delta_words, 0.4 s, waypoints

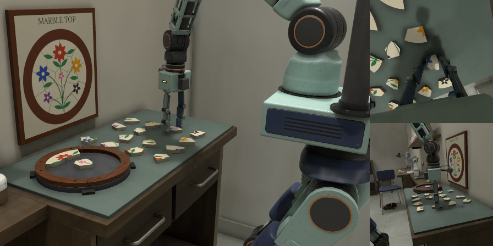R -24 429 1315, -1 100 0, 67 0 75, 52. Base. Camera 468, 1 31 95, 100 -4 0

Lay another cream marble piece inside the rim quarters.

R down 1 close 17
